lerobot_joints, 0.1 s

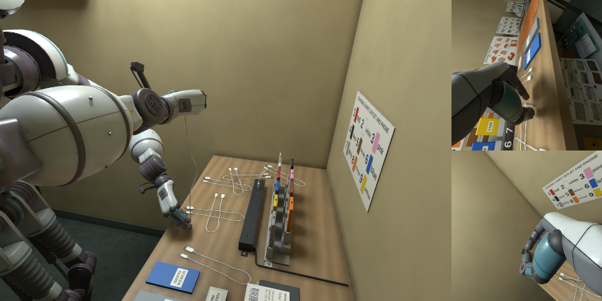R joints 107 65 -99 130 59 -9 111, 565 -14 507, -14 95 -27, 99 15 -1, 3, tips 24 41 133, 27 71 136, 9 56 79. L joints 51 45 -81 116 7 -29 0, 550 -13 33, 63 -9 -77, -7 98 -17, 10, tips 22 -36 153, 23 -80 155, 8 -54 93. Torso joints 542. Base. Camera 611 -797 718, 9 89 -44, 100 -10 2
{"right_j1.pos": 107.1, "right_j2.pos": 64.7, "right_j3.pos": -98.8, "right_j4.pos": 129.6, "right_j5.pos": 58.8, "right_j6.pos": -8.7, "right_j7.pos": 111.0, "right_grip.pos": 2, "right_thumb_x.pos": 24.3, "right_thumb_y.pos": 40.7, "right_thumb_z.pos": 133.4, "right_index_x.pos": 26.9, "right_index_y.pos": 71.2, "right_index_z.pos": 135.9, "right_middle_x.pos": 8.8, "right_middle_y.pos": 56.1, "right_middle_z.pos": 78.6, "left_j1.pos": 51.3, "left_j2.pos": 45.1, "left_j3.pos": -80.6, "left_j4.pos": 115.6, "left_j5.pos": 6.8, "left_j6.pos": -28.6, "left_j7.pos": 0.5, "left_grip.pos": 9, "left_thumb_x.pos": 21.5, "left_thumb_y.pos": -36.2, "left_thumb_z.pos": 153.2, "left_index_x.pos": 23.3, "left_index_y.pos": -79.6, "left_index_z.pos": 154.9, "left_middle_x.pos": 8.4, "left_middle_y.pos": -54.4, "left_middle_z.pos": 92.8, "t1.pos": 542.2, "forward.pos": 0.0, "left.pos": 0.0, "turn_left.pos": 0.0}

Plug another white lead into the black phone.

{"right_j1.pos": 107.1, "right_j2.pos": 64.7, "right_j3.pos": -98.9, "right_j4.pos": 129.5, "right_j5.pos": 58.8, "right_j6.pos": -8.6, "right_j7.pos": 111.0, "right_grip.pos": 0, "right_thumb_x.pos": 25.2, "right_thumb_y.pos": 48.6, "right_thumb_z.pos": 129.5, "right_index_x.pos": 28.0, "right_index_y.pos": 63.7, "right_index_z.pos": 132.2, "right_middle_x.pos": 8.8, "right_middle_y.pos": 56.2, "right_middle_z.pos": 78.5, "left_j1.pos": 52.0, "left_j2.pos": 44.6, "left_j3.pos": -80.9, "left_j4.pos": 114.2, "left_j5.pos": 7.6, "left_j6.pos": -27.8, "left_j7.pos": 0.2, "left_grip.pos": 9, "left_thumb_x.pos": 21.1, "left_thumb_y.pos": -35.5, "left_thumb_z.pos": 153.3, "left_index_x.pos": 23.2, "left_index_y.pos": -80.4, "left_index_z.pos": 154.8, "left_middle_x.pos": 8.3, "left_middle_y.pos": -54.5, "left_middle_z.pos": 92.7, "t1.pos": 542.2, "forward.pos": 0.0, "left.pos": 0.0, "turn_left.pos": 0.0}
